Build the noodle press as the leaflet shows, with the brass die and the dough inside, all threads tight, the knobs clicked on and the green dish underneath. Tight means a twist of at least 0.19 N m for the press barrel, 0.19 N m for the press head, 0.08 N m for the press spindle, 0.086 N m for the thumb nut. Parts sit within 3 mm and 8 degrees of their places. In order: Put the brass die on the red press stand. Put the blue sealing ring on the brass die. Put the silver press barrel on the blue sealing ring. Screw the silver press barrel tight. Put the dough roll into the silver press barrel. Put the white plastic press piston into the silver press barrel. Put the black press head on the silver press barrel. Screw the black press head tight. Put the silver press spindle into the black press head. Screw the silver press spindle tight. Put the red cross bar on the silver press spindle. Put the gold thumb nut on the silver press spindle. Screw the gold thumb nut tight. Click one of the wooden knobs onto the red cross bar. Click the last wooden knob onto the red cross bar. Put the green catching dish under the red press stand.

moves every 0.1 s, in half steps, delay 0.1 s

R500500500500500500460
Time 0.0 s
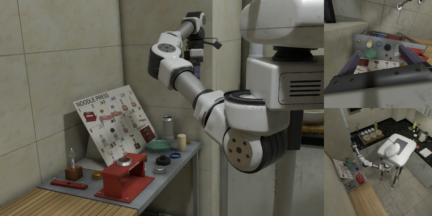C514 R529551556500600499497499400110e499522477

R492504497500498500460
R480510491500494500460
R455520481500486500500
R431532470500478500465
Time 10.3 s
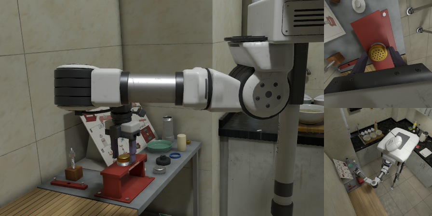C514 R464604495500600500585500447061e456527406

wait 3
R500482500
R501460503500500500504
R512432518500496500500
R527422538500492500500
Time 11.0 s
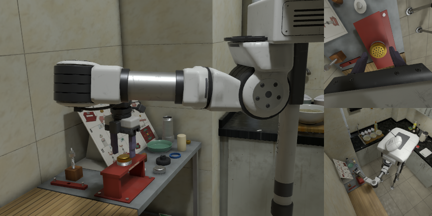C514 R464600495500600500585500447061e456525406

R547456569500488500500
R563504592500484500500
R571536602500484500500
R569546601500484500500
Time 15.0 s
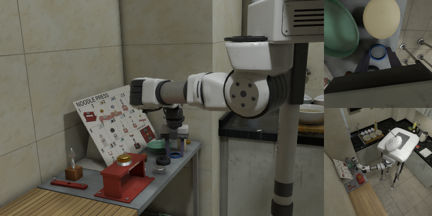C514 R507627560499600500599501484048e485544475

R479412466
R460414441
R446430417
R437448401
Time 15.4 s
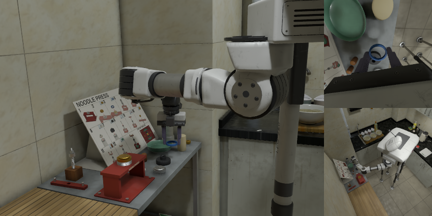C514 R503611553499600501599501484048e477535468

R433458396e438474396
R432462395
R432462395
R432462395
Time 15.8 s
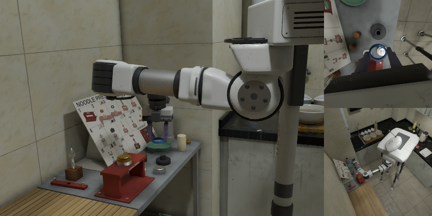C514 R491603535499600501599501484048e463528447

R432462395
R432462395
R433464396
R435472400
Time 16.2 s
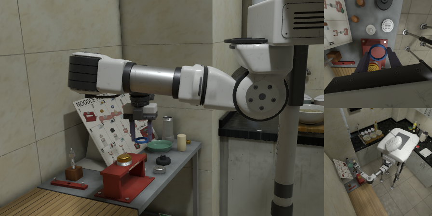C514 R476593511499600501599501484048e457522423

R440484410
R460506441
R482524473
R496524495
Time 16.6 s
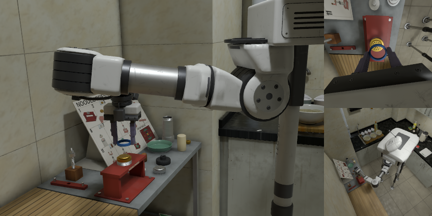C514 R464590493500600501599500484048e457520403

R498512499
hold
hold
hold
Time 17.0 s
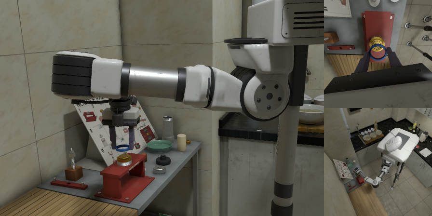C514 R463593492500600500599500484048e457521403

R501510506
R500520510
R501526513
R499524512
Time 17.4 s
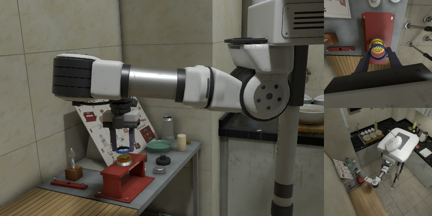C514 R464596493500600500599500484048e456522404

R500520507
R501518503
R500514500
R500512500
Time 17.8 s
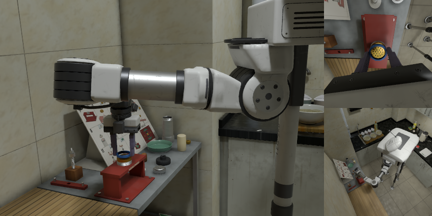C514 R464600495500600500599500484048e456524406

hold
hold
R500500500
hold
R500500500500500500513
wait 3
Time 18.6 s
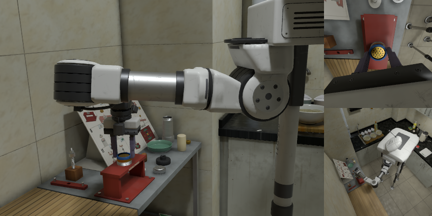C514 R464601495500600500599500484048e456525406

hold
hold
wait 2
R500486500
R498470496
